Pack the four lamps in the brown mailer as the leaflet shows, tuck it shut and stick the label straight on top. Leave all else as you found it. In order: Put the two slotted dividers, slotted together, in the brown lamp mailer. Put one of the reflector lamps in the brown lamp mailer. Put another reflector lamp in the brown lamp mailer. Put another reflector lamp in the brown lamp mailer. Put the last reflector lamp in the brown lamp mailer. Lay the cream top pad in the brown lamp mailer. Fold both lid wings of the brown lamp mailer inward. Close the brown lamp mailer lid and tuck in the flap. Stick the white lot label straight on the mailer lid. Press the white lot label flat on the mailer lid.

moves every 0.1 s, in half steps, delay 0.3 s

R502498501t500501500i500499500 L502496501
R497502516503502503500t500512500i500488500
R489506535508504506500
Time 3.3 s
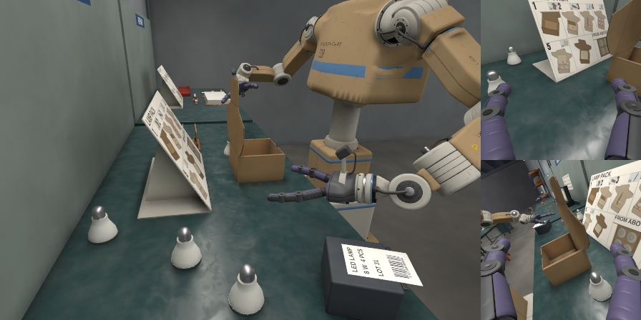C523 R500545536499507400410543504126t500426646i500574647e553533621 L528570389413517546546496589126t500575646i500426647e632528386

R480512559514508511500t500510499i500490499
R472516578519510515500t500507499i500490499
R469516588523510516500t500506500i500489500
R467516591527512517500t500506500i500488500 L502498501
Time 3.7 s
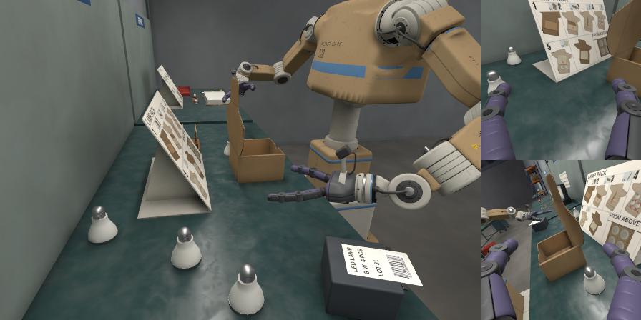C523 R498547541497511401409540507109t500437646i500562647e554532623 L528570389413517546546496589126t500575646i500426647e632528386

R466516589529512516500t500506500i500488500
R468518587529510516500t500507500i500488500
R472516572524508512500t500508500i500488500
R476516558521506509500t500508500i500488500
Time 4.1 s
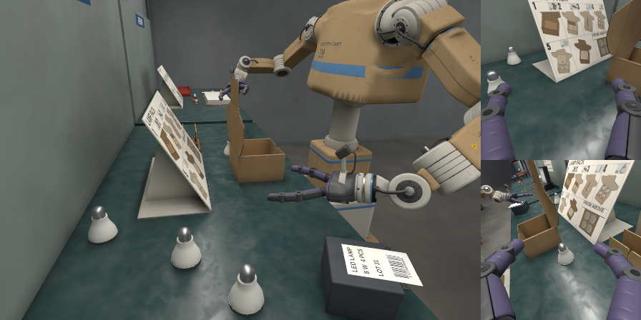C523 R491551560487527405406527521088t500445646i500550647e555523631 L528570389413517546546496589126t500575646i500426647e632528386

R486510535513502506500t500508500i500488500
R496502515t500508500i500488500
Rt500509500i500488500
Rt500512500i500489500
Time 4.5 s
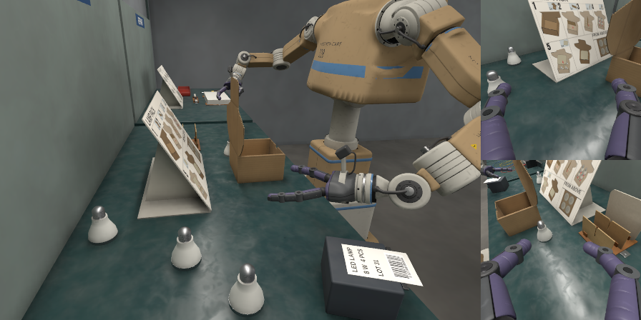C523 R485555574479541411405515529064t500454646i500535647e554515636 L528570389413517546546496589126t500575646i500426647e632528386

Rt500512500i500495500
Rt500512500i500496500
Rt500509500i500499500
R504496498t500507498i500485495
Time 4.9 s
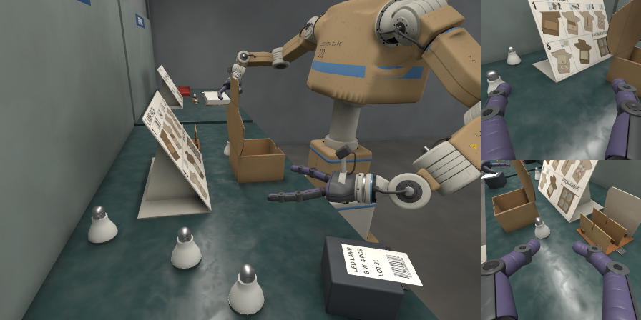C523 R484556575479542412405514529038t500467646i500522647e553514636 L528570389413517546546496589126t500575646i500426647e632528386

Rt500505500i500499500
Rt500509498i500487496
Rt500517494i500480491
Rt500499501i500506502
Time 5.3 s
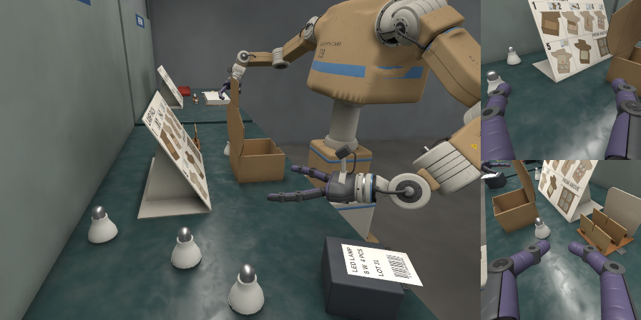C523 R485556575479542412405514529019t500479645i500514645e553514636 L528570389413517546546496589126t500575646i500426647e632528386

B500500501
Ri500515505 B498496507
B495491517
R505496504 B492484528
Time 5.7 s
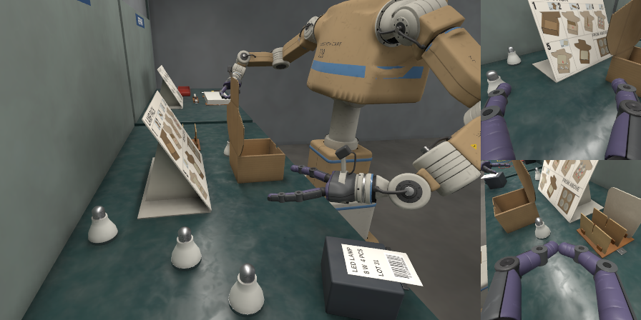C523 R485556575479542412405514529006t500486644i500508644e553514636 L528570389413517546546496589126t500575646i500426647e632528386

B489478539
B487472550
B485468558
B483463566
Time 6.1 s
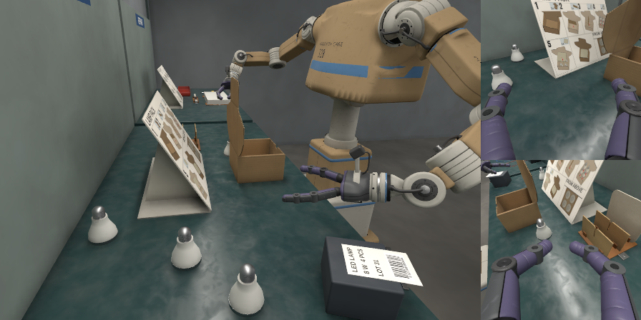C523 R482555573485542411404514523022t500481646i500519647e549514638 L537570390410517541540495591126t500575646i500426647e639528392

B481459573
B481457576
B480456579
B480455580
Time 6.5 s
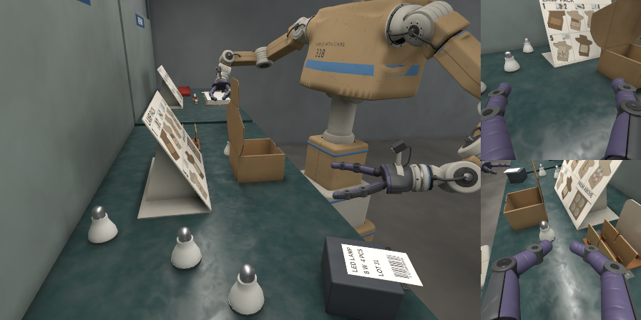C523 R476555566501542409401514505022t500481646i500519647e531514642 L563570396404517524523496597126t500575646i500426647e661528414

B481456578
B481457576
B482461570
B483464565
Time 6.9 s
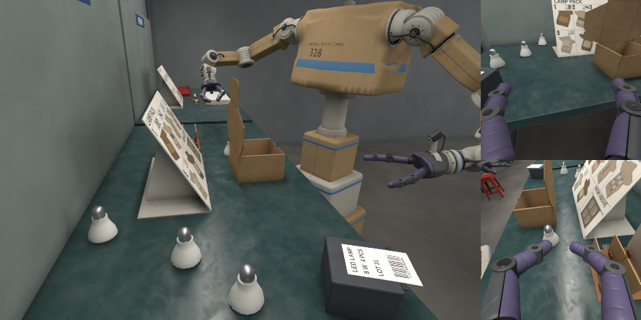C523 R470555556522542412403514482022t500481646i500519647e506514642 L594570411401517501500496600126t500575646i500426647e685528450

B485468556
B487473547
B490479537
B493486526
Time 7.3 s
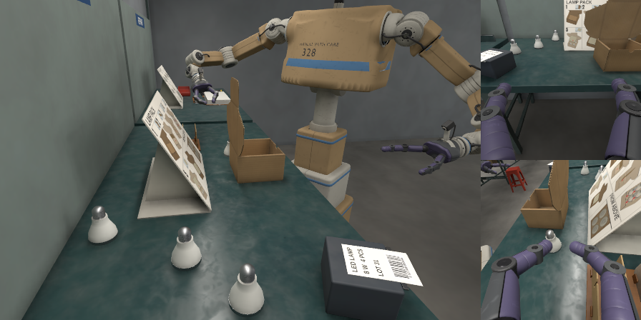C523 R467555546540542418408515463022t500481646i500519647e483514637 L618570429403517481480496598126t500575646i500426647e699528488

B496492515
hold
hold
hold
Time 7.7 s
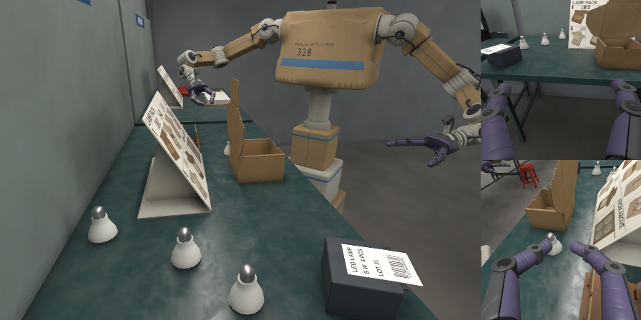C523 R465555541548542423413515454022t500481646i500519647e472514632 L627570440406517471470496595126t500575646i500426647e703528509

hold
hold
R485506516500502503500 L482492522500506500500t500489500i500511500
R466516532502506504500 L463486542500512500500t500488500i500512500
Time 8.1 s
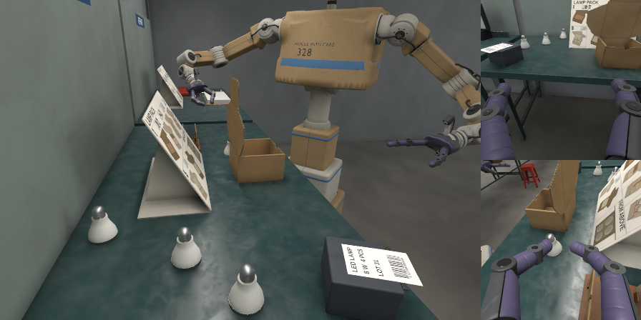C523 R466555540548542423413514453022t500481646i500519647e471514632 L628570440406517471469496595126t500575646i500426647e703528511

R451524548503508505500 L446480559498518499500t500489500i500511500
R443530557504512508500 L437476570498524499500t500493500i500511500
R441532563502514510500 L431476575498528499500t500494500i500511500
R440532564502516510500 L430476577497530500500t500495500i500511500
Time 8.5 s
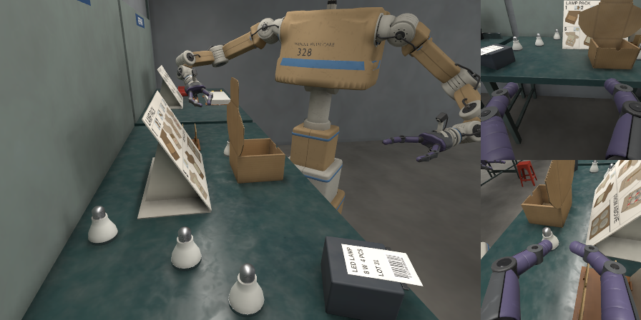C523 R461558544545544422411513456022t500481646i500519647e471513633 L623568446404517476475496597110t500564646i500437647e704528512

R440534564502518510500 L430476577499532502500t500494500i500511500
R442536561503518513500 L432476574500532500500t500493500i500511500
R445540558501520511500 L432476574498534499500t500492500i500511500
R447542549501518508500 L432476574498534499500t500492500i500511500
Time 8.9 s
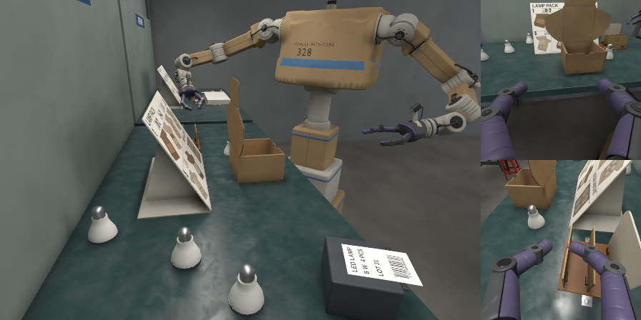C523 R448565558534547419407508466022t500481646i500519647e471510637 L608564462402518495494497600090t500556647i500449647e703529512

R457540534499516507500 L432476574498532499500t500492500i500512500
R468536517499512507500 L431476575497532500500t500492500i500512500
R484520507 L432476574499532502500t500493500i500512500
R495504503 L431476575500532500500t500489500i500513500
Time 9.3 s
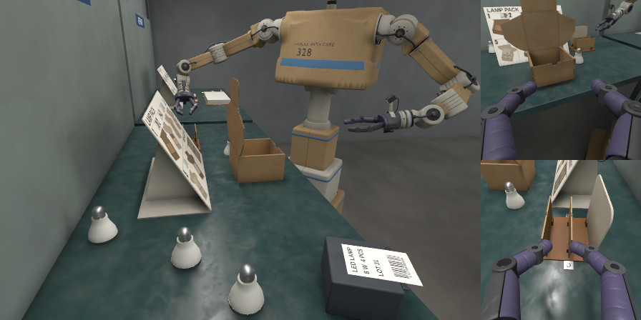C523 R436574569520550416402502478022t500481646i500519647e471510638 L593559479403518518518498598067t500546647i500462647e699530507

R502498501 L433478572498528499500t500488500i500506500
L435478571497526500500t500488499i500506499
L445480561499520502500t500487499
L459484547500514500500t500493498i500514496
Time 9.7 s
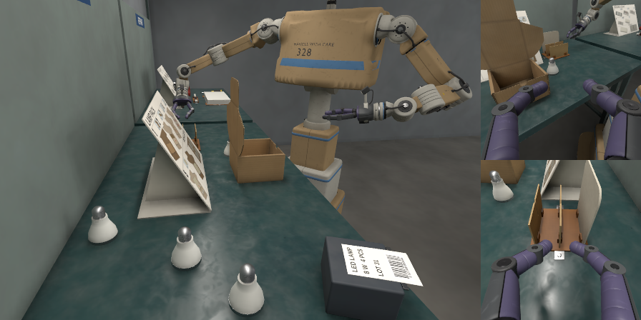C523 R432579571516550415402500482022t500481646i500519647e471511635 L578555495410519539540499592041t500535647i500477647e689535500

L478490526t500497500i500501500
L496494507t500493498i500510497
L504496501500502500500t500483494i500520490
Lt500499500i500501500
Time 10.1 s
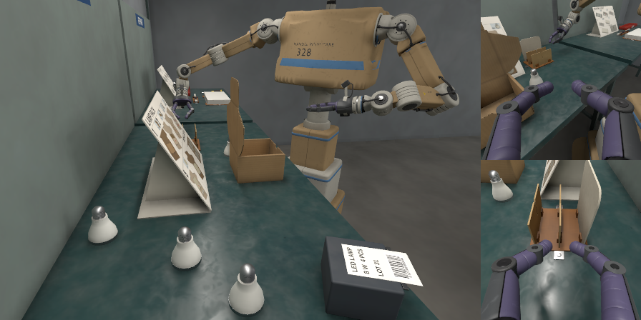C523 R432579571516550415402500482022t500481646i500519647e471511635 L567552507416519550551500586020t500522645i500486645e677540496

L503498500500500500500t500505503i500488504
hold
Li500491503
hold
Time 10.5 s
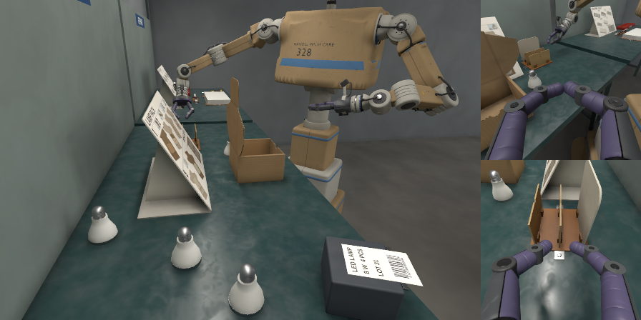C523 R432579571516550415402500482022t500481646i500519647e471511635 L567551508416519551552500585004t500514643i500494642e676540495

R506494499 L504496501
hold
hold
L504498501
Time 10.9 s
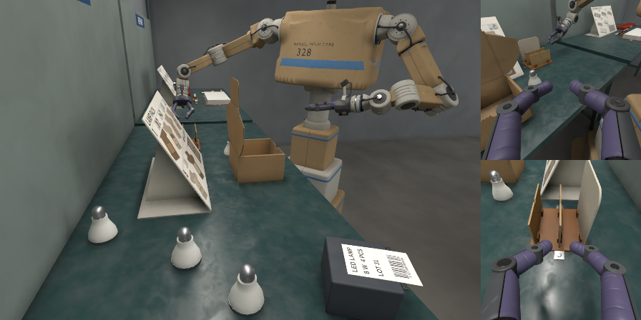C523 R432579571516550415402500482022t500481646i500519647e471511635 L567551508416519551552500585021t500519646i500481647e676540495

hold
R505500491
R509508474
R512514460500498500500
R513516456
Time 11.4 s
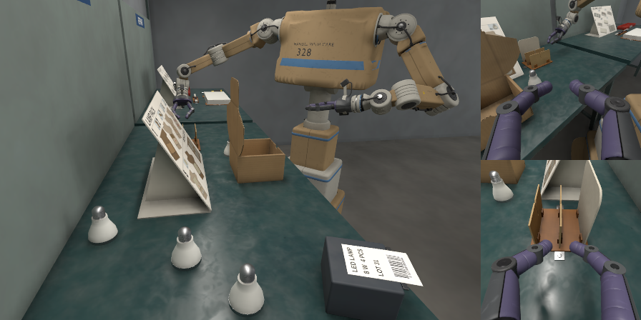C523 R432579570516550415402500482022t500481646i500519647e471511635 L568551508416519551552500586021t500519646i500481647e676540495

R511516455500498500500
R512516460500498500500
R511514465
R509512474
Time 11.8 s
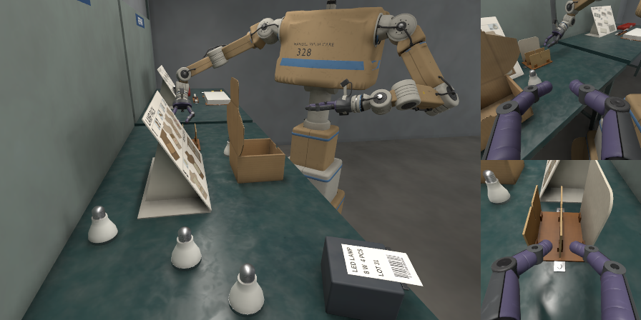C523 R434582562517550415402500481022t500481646i500519647e471514631 L568551508416519551552500586021t500519646i500481647e676540495

R508508481
R505502491
hold
hold
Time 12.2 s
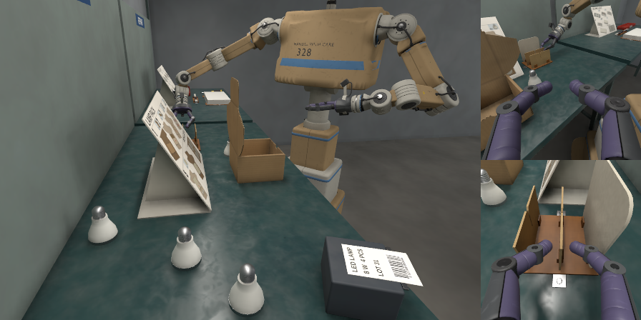C523 R435586555518550415402500480022t500481646i500519647e470517625 L568551508416519551552500585021t500519646i500481647e676540495

hold
Rt500505500i500495500
hold
Rt500505500i500495500
Rt500505500i500495500
Rt500505500i500495500
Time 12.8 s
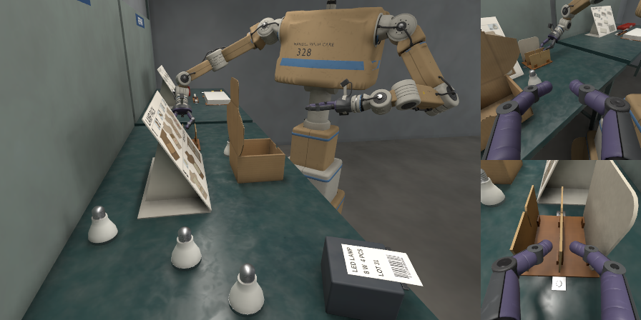C523 R435586554518550415402500480020t500482646i500518647e470517624 L568551508416519551552500585021t500519646i500481647e676540495

Rt500505500i500495500
Rt500505500i500495500
Rt500505500i500495500
Rt500501499i500498499
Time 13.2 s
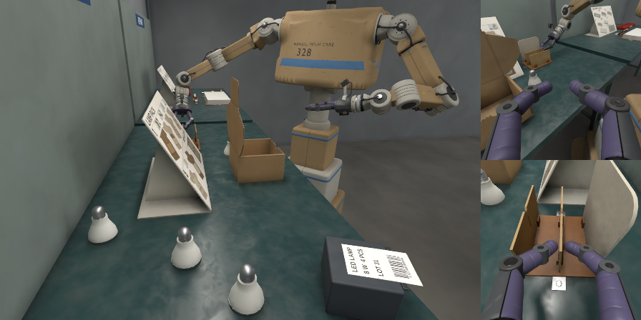C523 R435586554517550415402500480007t500489646i500512647e470517624 L568551508416519551552500585021t500519646i500481647e676540495

Rt500512493i500481490
Rt500523486i500466478
Rt500530479i500458467
Rt500529480i500459468
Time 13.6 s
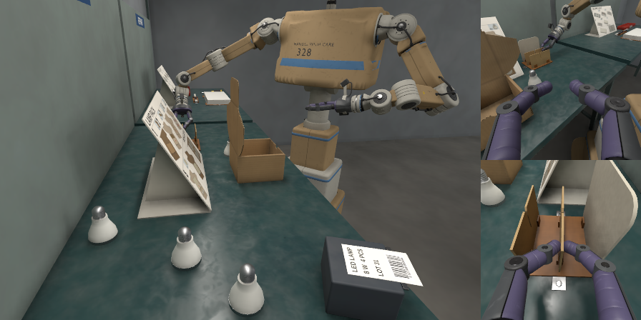C523 R435586554517550415402500480000t500492647i500509647e470517624 L568551508416519551552500585021t500519646i500481647e676540495

Rt500528481
hold
R504484501
R504458501
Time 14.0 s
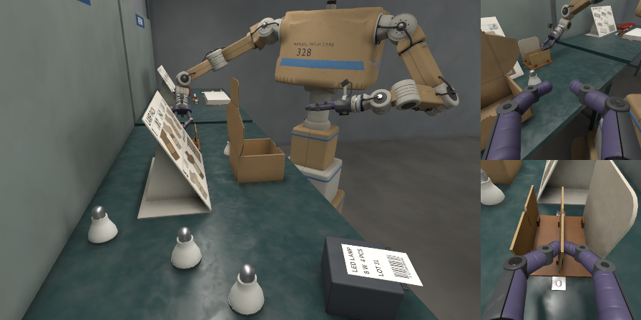C523 R435586554517550415402500480000t500495645i500507646e470517624 L568551508416519551552500585021t500519646i500481647e676540495

R504438501
R503426503
R504424501
R506424499
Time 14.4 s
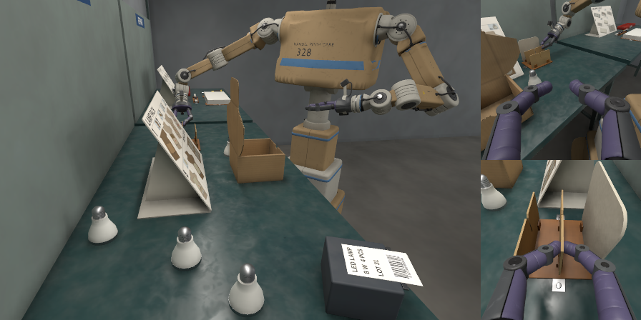C523 R435581554517550415402500480000t500495645i500507646e471516627 L567551508416519551552500585021t500519646i500481647e676540495

R520434504491492508500
R544448510479478522500e513486547
R565466509468464536500e519494544
R573478503463458545500
